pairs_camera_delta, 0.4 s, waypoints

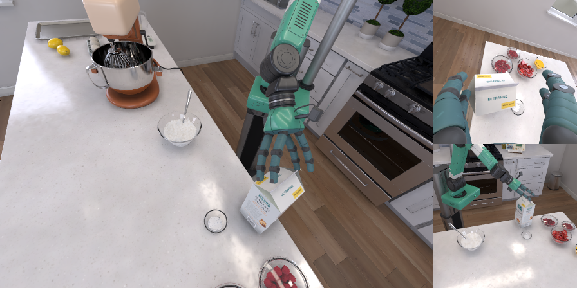R 167 64 461, 8 100 1, -80 7 -60, 126, tips 18 -74 147, 18 74 147, -18 74 147, -18 -74 147. Camera 652, 9 -63 -77

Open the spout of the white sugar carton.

position x=+11 y=+5 z=+14 rotation rx=+0.0 ry=-0.2 rz=-0.4 index index_x=+0 index_y=+0 index_z=+0 ring ring_x=+0 ring_y=+1 ring_z=+0
